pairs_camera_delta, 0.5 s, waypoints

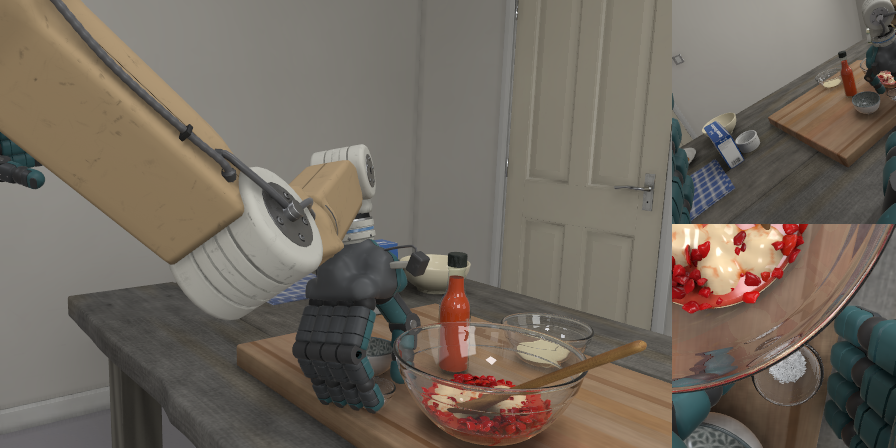R 50 199 849, 15 99 2, -73 13 -67, 72, tips 0 -50 180, 43 48 184, 14 48 184, -14 48 184, -43 48 184. L -470 -115 1072, 99 8 8, 3 48 -88, 156, tips 0 97 180, 43 -93 183, 14 -93 183, -14 -93 183, -43 -93 183. Camera 412, 2 -99 -16

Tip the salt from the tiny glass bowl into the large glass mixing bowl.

R: position x=+0 y=+2 z=+0 rotation rx=+0.1 ry=+0.0 rz=-0.1 grip=-17 thumb thumb_x=+0 thumb_y=+10 thumb_z=+0 index index_x=+0 index_y=-11 index_z=+0 middle middle_x=+0 middle_y=-11 middle_z=+0 ring ring_x=+0 ring_y=-11 ring_z=+0 little little_x=+0 little_y=-11 little_z=+0 | L: position x=+0 y=+0 z=+0 rotation rx=+0.1 ry=+0.0 rz=-0.1
